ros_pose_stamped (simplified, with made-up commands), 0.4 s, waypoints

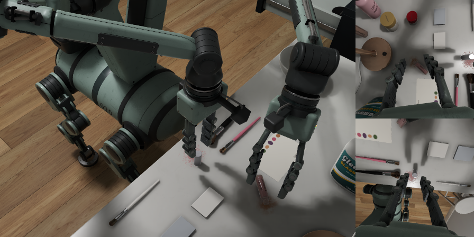R 519 -210 75, -1 0 -100, -9 -100 0, 34. L 678 -189 77, 13 -45 -88, -98 -21 -4, 52. Camera 800 -579 700, -44 47 -76, 74 68 0
right_pose: {position: {x: 0.5192, y: -0.2102, z: 0.0747}, orientation: {x: 0.999, y: -0.044, z: -0.003, w: 0.000}}
right_gripper: {position: 0.0336}
left_pose: {position: {x: 0.6780, y: -0.1888, z: 0.0766}, orientation: {x: 0.752, y: -0.612, z: 0.201, w: 0.138}}
left_gripper: {position: 0.0517}

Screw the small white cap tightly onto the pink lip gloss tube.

right_pose: {position: {x: 0.5193, y: -0.2101, z: 0.0750}, orientation: {x: 0.999, y: -0.044, z: -0.002, w: 0.000}}
left_pose: {position: {x: 0.6558, y: -0.1521, z: 0.0654}, orientation: {x: 0.778, y: -0.580, z: 0.195, w: 0.143}}
